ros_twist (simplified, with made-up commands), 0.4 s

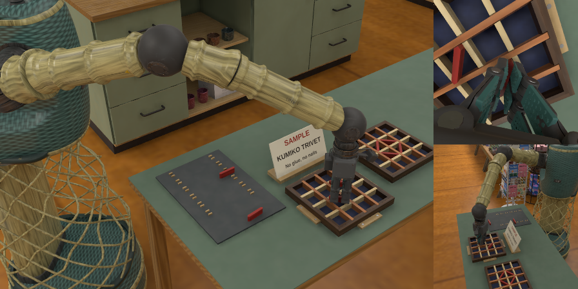R 981 -348 42, 2 0 -100, -12 -99 0, 7. Base. Camera 747 -1398 982, -7 80 -59, 100 7 -3

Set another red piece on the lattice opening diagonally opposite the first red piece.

twist: {linear: {x: 0.002, y: -0.001, z: -0.016}, angular: {x: -0.01, y: 0.01, z: 0.00}}
gripper: {position: 0.000}
cmd_vel: {linear: {x: 0.000, y: 0.000}, angular: {z: 0.000}}
